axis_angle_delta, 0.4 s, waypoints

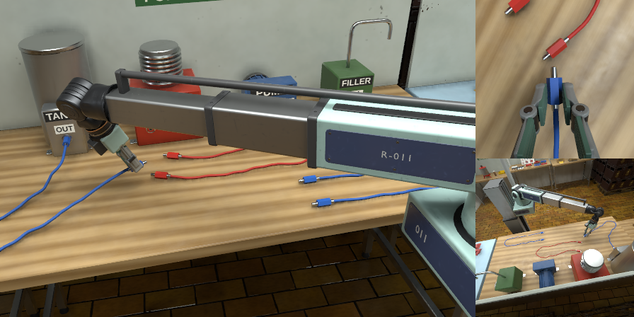R 640 -546 77, -38 -21 -90, -50 87 0, 18. Base. Camera 564 455 684, -16 -83 -53, -98 20 -2

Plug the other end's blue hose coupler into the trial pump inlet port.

position: -16.8 -4.9 2.1; rotation: -0.01 0.00 1.00 27.4; gripper: 0.0
base: 0.0 0.0 0.0
